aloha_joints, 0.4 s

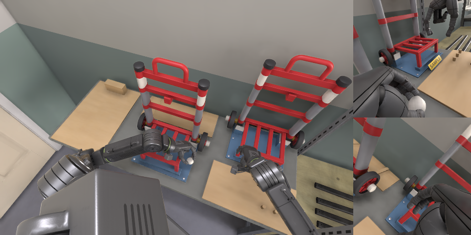R joints 56 49 -63 121 48 -65 46, 496 -98 198, 2 15 -99, 91 41 8, 41, tips 13 12 105, 20 66 106, 5 66 105, -8 33 56, -18 33 50. L joints 5 36 -27 130 40 -63 41, 402 65 130, -10 -52 -85, -97 25 -4, 20, tips 12 -21 104, 20 -53 105, 6 -55 105, -9 -35 48, -18 -34 43. Torso joints 692. Base. Camera 128 -75 890, 45 34 -83, 61 -79 0
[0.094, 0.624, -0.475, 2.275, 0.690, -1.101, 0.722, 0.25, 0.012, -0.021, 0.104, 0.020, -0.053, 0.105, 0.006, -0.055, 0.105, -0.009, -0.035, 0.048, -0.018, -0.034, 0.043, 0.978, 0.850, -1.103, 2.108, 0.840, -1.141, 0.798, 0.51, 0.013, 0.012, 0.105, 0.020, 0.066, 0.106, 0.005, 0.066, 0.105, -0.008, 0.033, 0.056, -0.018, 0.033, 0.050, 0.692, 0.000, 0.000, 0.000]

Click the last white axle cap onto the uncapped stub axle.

[-0.458, 0.951, 0.061, 2.297, 1.367, -0.635, 0.511, 0.07, 0.014, -0.041, 0.098, 0.018, -0.044, 0.102, 0.005, -0.045, 0.101, -0.009, -0.036, 0.047, -0.017, -0.034, 0.043, 0.979, 0.850, -1.102, 2.108, 0.841, -1.142, 0.797, 0.50, 0.013, 0.012, 0.105, 0.020, 0.066, 0.106, 0.005, 0.066, 0.105, -0.008, 0.033, 0.055, -0.018, 0.033, 0.050, 0.692, 0.000, 0.000, 0.000]
